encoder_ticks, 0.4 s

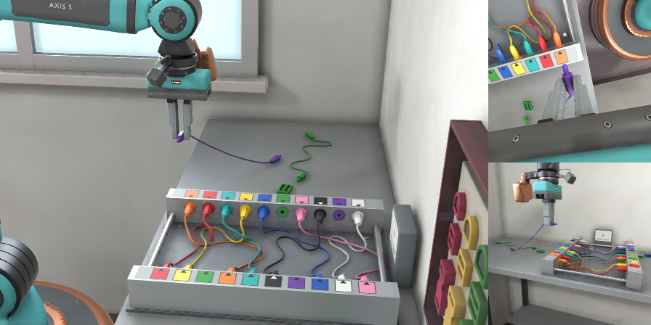R joints -3 -18 114 0 84 -85, 469 22 187, 0 0 -100, -100 4 0, 12. Camera 712 -1121 651, -10 91 -41, 99 11 0
2014,1841,3342,2049,3006,1082,12

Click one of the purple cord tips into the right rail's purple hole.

2099,1903,3316,2050,2971,993,0
